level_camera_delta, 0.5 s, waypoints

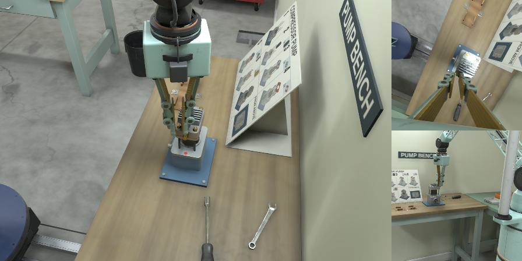R -28 538 515, 0 100 0, 99 0 10, 15. Base. Camera 725, 2 74 68, 100 -2 0

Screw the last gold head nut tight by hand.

R496500500500546500492 B500500500
